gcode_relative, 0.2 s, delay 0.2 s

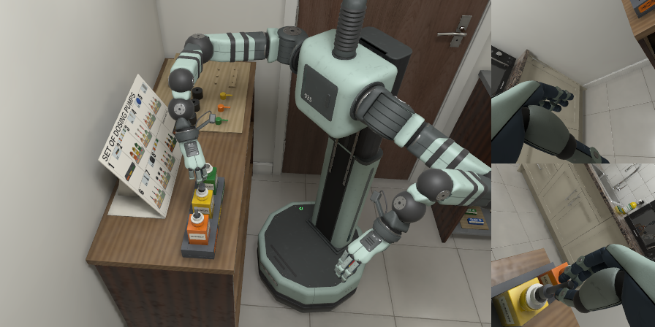R 528 -17 211, 0 1 -100, 26 97 1, 4, tips 13 29 105, 20 47 106, 5 45 105, -8 34 54. L 341 419 192, 1 0 -100, -100 6 -1, 81, tips 13 10 103, 18 -89 104, 3 -89 105, -11 -90 102. Base. Camera 831 685 1067, -38 -57 -73, -84 55 0

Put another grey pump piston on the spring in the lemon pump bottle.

T1 G91 G1 X-0.1 Y-0.1 Z-4.4 A0.0 B0.0 C0.0 S2.0
